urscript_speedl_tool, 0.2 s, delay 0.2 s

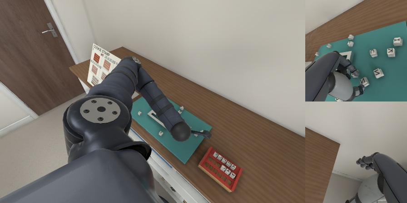R 476 180 -23, 0 100 0, 86 0 52, 96, tips 15 -12 123, 21 106 124, 4 106 125, -13 107 122, -28 104 102. L 134 600 333, 0 100 1, -18 1 -98, 10, tips 15 -29 124, 15 -65 126, 6 -43 74, -10 -40 66, -22 -39 59. Base. Head 59 47. Camera 651, 0 73 68, 100 0 0

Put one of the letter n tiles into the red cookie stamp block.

speedl(in_tool([0.000, 0.000, 0.000, 0.00, 0.00, 0.00]), a=5) # right
rq_move(0) # right
set_thumb([0.000, 0.000, 0.000]) # right
set_index([0.000, 0.000, 0.000]) # right
set_middle([0.000, 0.000, 0.000]) # right
set_ring([0.000, 0.000, 0.000]) # right
set_little([0.000, 0.000, 0.000]) # right
speedl(in_tool([0.002, -0.001, 0.031, 0.00, 0.00, 0.00]), a=5) # left
rq_move(228) # left
set_thumb([0.000, 0.000, 0.000]) # left
set_index([0.000, 0.000, 0.000]) # left
set_middle([0.000, 0.000, 0.000]) # left
set_ring([0.000, 0.000, 0.000]) # left
set_little([0.000, 0.000, 0.000]) # left
set_base([0.000, 0.000, 0.00])
set_head([0.00, 0.00])
